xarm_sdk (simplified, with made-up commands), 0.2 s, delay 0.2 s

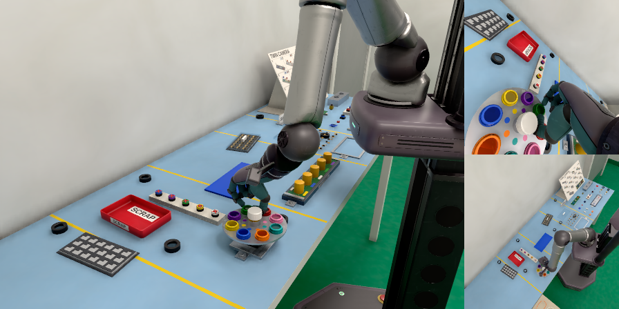R 381 235 57, -2 -11 -99, 87 -50 4, 11, tips 17 29 106, 18 64 108, 6 45 63, -10 43 56, -22 42 51. Base. Camera 278 955 517, 18 -90 -41, -98 -19 0
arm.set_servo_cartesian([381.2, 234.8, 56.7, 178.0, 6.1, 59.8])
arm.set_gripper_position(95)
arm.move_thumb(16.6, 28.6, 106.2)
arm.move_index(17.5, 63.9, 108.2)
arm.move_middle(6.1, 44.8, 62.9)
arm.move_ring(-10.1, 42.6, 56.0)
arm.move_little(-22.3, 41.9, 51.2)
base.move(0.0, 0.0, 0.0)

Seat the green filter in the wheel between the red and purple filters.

arm.set_servo_cartesian([378.3, 234.0, 52.0, 177.8, 6.1, 56.5])
arm.set_gripper_position(0)
arm.move_thumb(16.6, 37.5, 101.6)
arm.move_index(19.6, 51.9, 103.2)
arm.move_middle(6.1, 44.8, 62.8)
arm.move_ring(-10.6, 42.1, 56.5)
arm.move_little(-22.0, 41.9, 51.5)
base.move(-0.1, 0.0, 0.0)
